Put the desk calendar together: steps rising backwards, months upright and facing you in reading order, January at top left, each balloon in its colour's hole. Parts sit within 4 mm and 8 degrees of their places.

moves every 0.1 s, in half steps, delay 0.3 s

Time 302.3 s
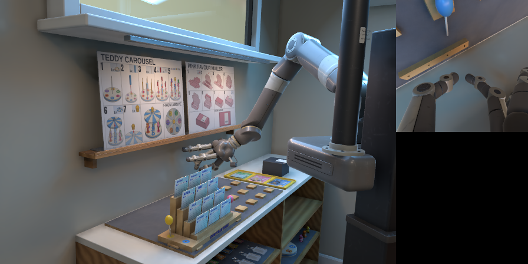C509 R506595612424564513443444440021t500477675i530625657m500521678r470623658e595469561

R511500484480526513500
R511500486480528513500
R511500486478528514500
R509500485478528514500
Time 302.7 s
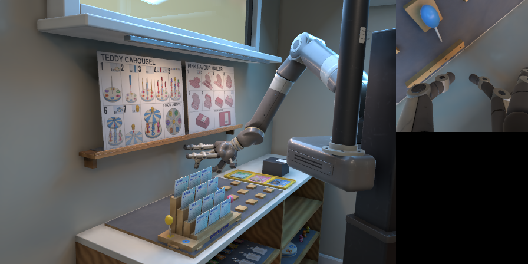C509 R508594609422560518439433458032t500471675i530625657m500527678r470623659e601469562

R511502486480528513500
R510500489482524510500
R506500493490512507500
hold
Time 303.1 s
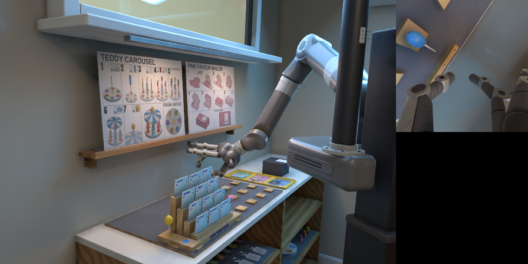C509 R510595607421555526440422484032t500471675i530625657m500527678r470623659e606470563

R500500500500500500500
hold
R499500498
hold
